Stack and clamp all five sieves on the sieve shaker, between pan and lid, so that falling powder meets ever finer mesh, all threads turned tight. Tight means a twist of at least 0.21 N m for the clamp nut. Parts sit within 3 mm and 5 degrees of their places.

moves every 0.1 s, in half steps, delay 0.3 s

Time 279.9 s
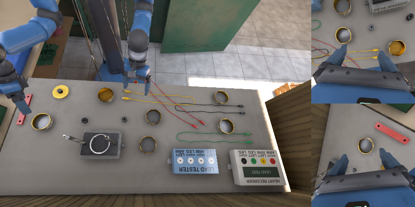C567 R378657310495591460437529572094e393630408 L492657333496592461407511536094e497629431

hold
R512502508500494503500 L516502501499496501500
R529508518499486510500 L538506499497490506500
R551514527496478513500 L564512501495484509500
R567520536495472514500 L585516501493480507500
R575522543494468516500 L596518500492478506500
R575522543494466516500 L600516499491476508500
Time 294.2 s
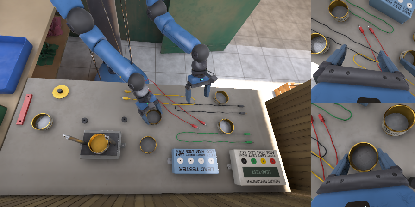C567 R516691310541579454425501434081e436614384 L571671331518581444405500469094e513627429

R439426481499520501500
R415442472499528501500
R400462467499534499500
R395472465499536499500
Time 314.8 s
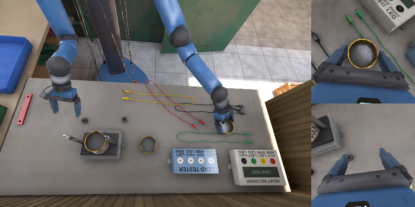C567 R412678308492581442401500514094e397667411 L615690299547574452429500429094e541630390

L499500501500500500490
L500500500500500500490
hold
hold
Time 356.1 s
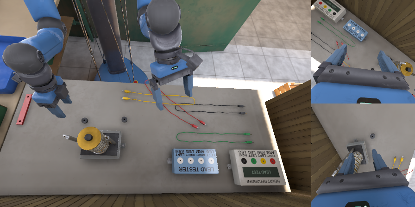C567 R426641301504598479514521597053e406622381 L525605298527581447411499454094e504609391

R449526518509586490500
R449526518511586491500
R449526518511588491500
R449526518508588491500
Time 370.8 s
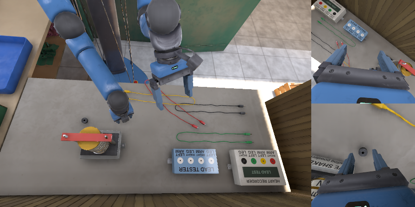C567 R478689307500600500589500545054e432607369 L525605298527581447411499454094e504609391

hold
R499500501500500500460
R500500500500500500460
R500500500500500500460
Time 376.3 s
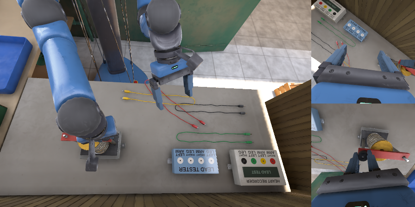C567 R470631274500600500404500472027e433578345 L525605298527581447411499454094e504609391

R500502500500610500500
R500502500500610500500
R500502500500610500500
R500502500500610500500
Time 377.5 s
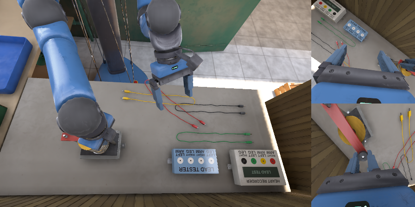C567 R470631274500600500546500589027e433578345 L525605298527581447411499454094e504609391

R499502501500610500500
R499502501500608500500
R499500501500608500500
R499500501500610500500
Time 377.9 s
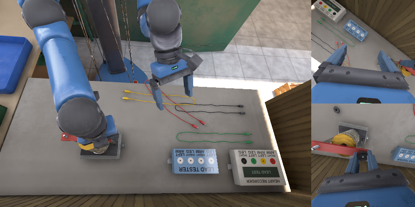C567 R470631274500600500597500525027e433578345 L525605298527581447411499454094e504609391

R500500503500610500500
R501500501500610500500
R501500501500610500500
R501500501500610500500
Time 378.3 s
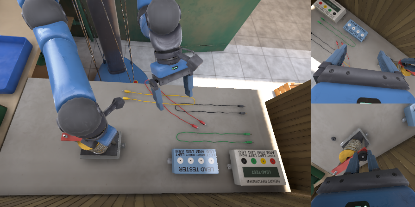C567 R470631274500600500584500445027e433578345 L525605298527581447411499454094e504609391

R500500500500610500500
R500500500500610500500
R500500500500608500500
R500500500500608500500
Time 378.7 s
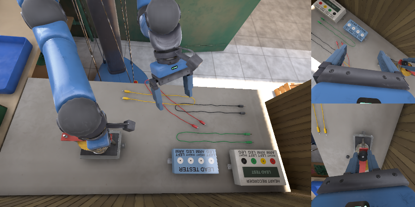C567 R470631274500600500515500401027e434578345 L525605298527581447411499454094e504609391

R500500500500602500514
R500502500500564500500
R500502500500522500500
hold
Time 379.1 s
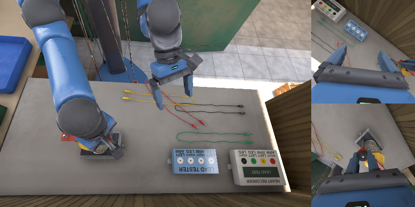C567 R470631274500600500438500422027e433578345 L525605298527581447411499454094e504609391

hold
hold
hold
hold
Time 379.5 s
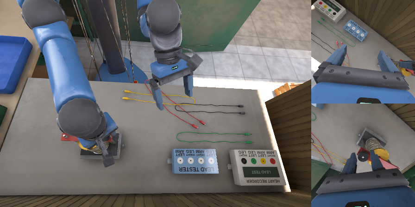C567 R470632274500600500424500435041e433578345 L525605298527581447411499454094e504609391

hold
R500500500500454500500
R500500500500408500500
R500498500500392500500
R501498501500390500500
R501498501500390500500
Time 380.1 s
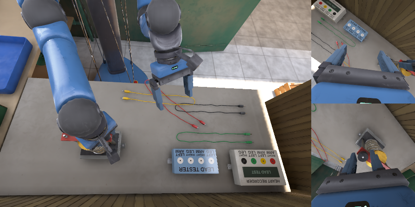C567 R470632274500600500442500419041e433578345 L525605298527581447411499454094e504609391

R499500501500392500500
R499500501500392500500
R500500500500390500500
R500500500500390500500
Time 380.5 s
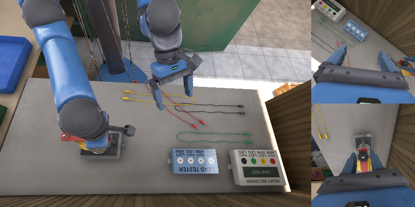C567 R470632274500600500522500402041e434577345 L525605298527581447411499454094e504609391

R500498500500390500500
R499498501500390500500
R499500501500390500500
R499500501500392500500
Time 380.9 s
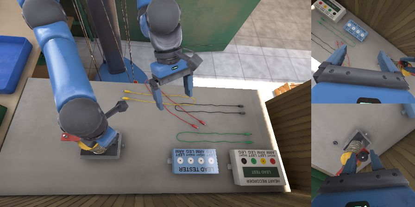C567 R470632274500600500587500451041e434578345 L525605298527581447411499454094e504609391

R500498500500392500500
R500498500501390501500
R500500500501390501500
R501500501500390500500
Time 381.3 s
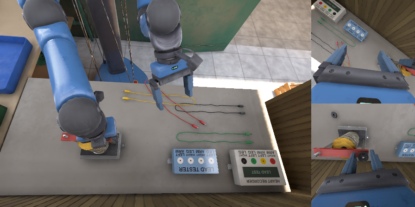C567 R470632274500600500595500531041e433579345 L525605298527581447411499454094e504609391

R501498501500390500500
R499498501500392500500
R499500501500392500500
R500500500500390500500
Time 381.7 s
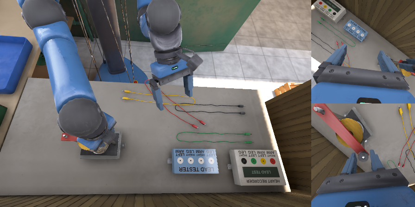C567 R470632274500600500540500592041e433578345 L525605298527581447411499454094e504609391

R500500500500390500500
R500500500500390500500
R499500501500390500460
R500498500500392500500
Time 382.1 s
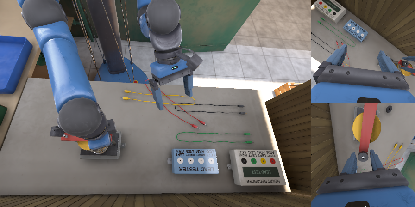C567 R470632274500600500459500591041e433578345 L525605298527581447411499454094e504609391

R500498500500400500500
R500498500500438500500
R499500501500478500500
hold
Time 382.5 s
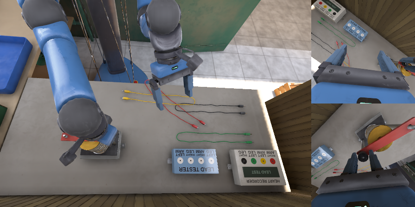C567 R470632274500600500405500531030e433578345 L525605298527581447411499454094e504609391

hold
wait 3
R501500501500546500500
R501500501500592500500
R499500501500608500500
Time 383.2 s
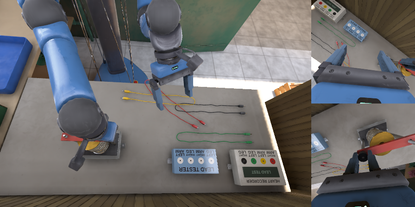C567 R470632274500600500401500513029e433578345 L525605298527581447411499454094e504609391

R499500501500610500500
R500500500500610500500
R500500500500610500500
R500498500500610500500
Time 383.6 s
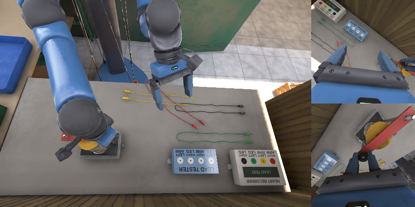C567 R470632274500600500423500563029e433578345 L525605298527581447411499454094e504609391

R500498500500610500500
R500498500500608500500
R500498500500608500500
R500498500500610500500
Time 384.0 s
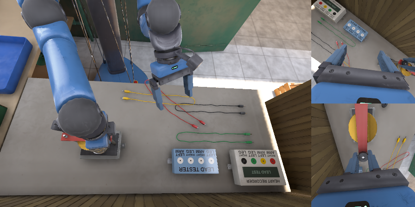C567 R470632274500600500496500600029e433578345 L525605298527581447411499454094e504609391

R500498500500610500500
R500498500500610500500
R500498500500610500500
R500498500499610501500
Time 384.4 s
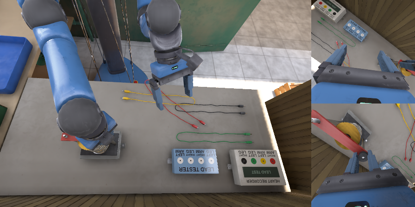C567 R470632274500600500571500570029e433578345 L525605298527581447411499454094e504609391

R500498500500610500500
R500498500500610500500
R500498500500608500500
R500498500500608500500
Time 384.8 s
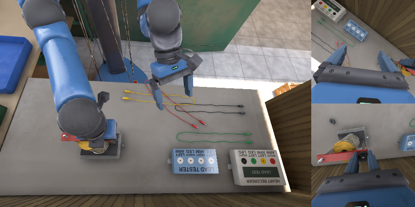C567 R470632274500600500600500494029e433578345 L525605298527581447411499454094e504609391

R500498500500610500500
R500498500500610500500
R500498500500610500500
R500498500500610500500
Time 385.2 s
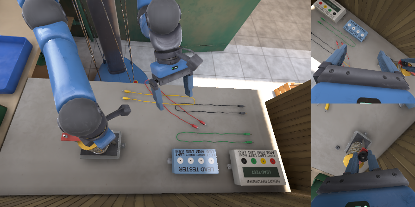C567 R470632274500600500563500422029e433578345 L525605298527581447411499454094e504609391

R499498501500610500500
R499498501500610500500
R499498501500602500512
R499498501500562500500
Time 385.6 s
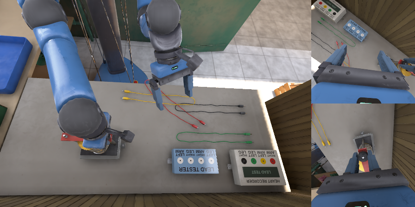C567 R470632274500600500484500401029e433578345 L525605298527581447411499454094e504609391

R499500501500522500500
hold
hold
hold
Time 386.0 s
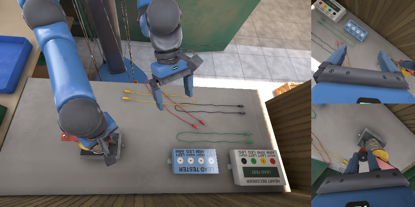C567 R470632274500600500425500434029e433578345 L525605298527581447411499454094e504609391

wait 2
R500498500500452500500
R500498500500406500500
R500498500500392500500
R500500503500390500500
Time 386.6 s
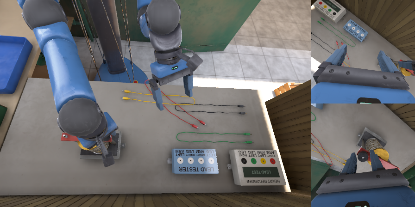C567 R470632274500600500424500435041e433578345 L525605298527581447411499454094e504609391

R501500501500390500500
R500500500500392500500
R500498500500392500500
R499500501500390500500
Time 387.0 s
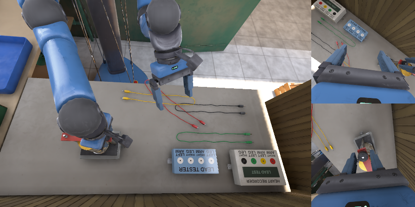C567 R470632274500600500491500400041e433578345 L525605298527581447411499454094e504609391

R499500501500390500500
R499498501500390500500
R500498500500390500500
R500500500500390500500
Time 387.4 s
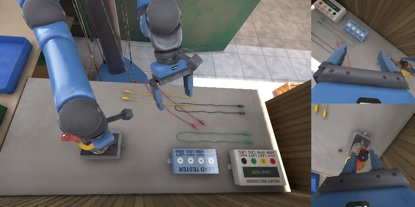C567 R470632274500600500567500426041e433578345 L525605298527581447411499454094e504609391

R500498500500392500500
R500498500500392500500
R500500500499390501500
R499500501499390501500
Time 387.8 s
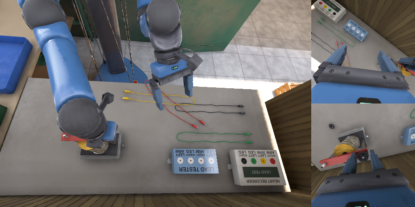C567 R470632274500600500600500501041e433578345 L525605298527581447411499454094e504609391

R500500503500390500500
R500498500500390500500
R500498500500392500500
R500498500500392500500
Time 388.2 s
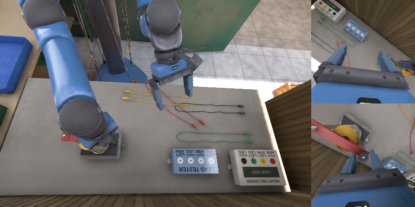C567 R470632274500600500566500575041e433578345 L525605298527581447411499454094e504609391

R499500501500390500500
R499500501500390500500
R500500500499390501500
R500498500499390501460
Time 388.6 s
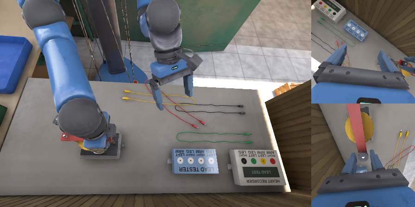C567 R470632274500600500489500599041e433578345 L525605298527581447411499454094e504609391

R501498501500392500500
R501500501500400500500
R500500500500436500500
hold
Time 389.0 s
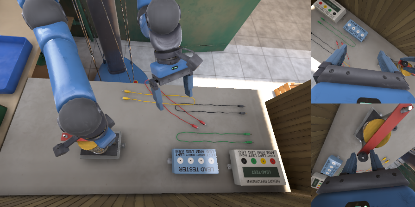C567 R470632274500600500418500558041e433578345 L525605298527581447411499454094e504609391

hold
hold
R500500500500500500500
hold
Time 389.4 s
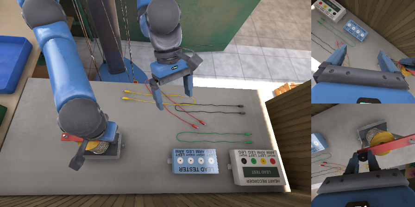C567 R470632274500600500401500513029e433578345 L525605298527581447411499454094e504609391

hold
R500500500500546500500
R500500500500594500500
R500500500500608500500
R500500500500608500500
R500500500500610500500
R500500500500610500500
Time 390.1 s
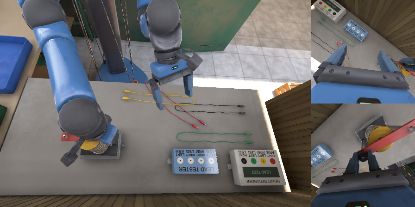C567 R470632274500600500411500546029e433578345 L525605298527581447411499454094e504609391

R500500500500610500500
R500500500500610500500
R500500500500608500500
R500500500500608500500
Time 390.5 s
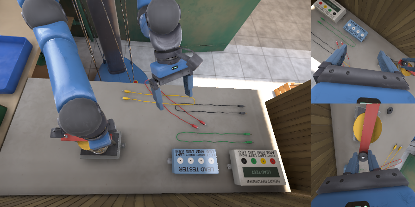C567 R470632274500600500475500597029e433578345 L525605298527581447411499454094e504609391

R500500500500610500500
R500500500500610500500
R500498500500610500500
R500498500500610500500
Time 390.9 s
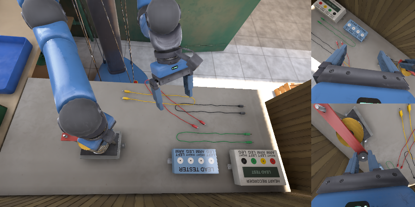C567 R470632274500600500555500584029e434578345 L525605298527581447411499454094e504609391

R500498500500610500500
R500498500499610501500
R500498500499608501500
R500498500500608500500
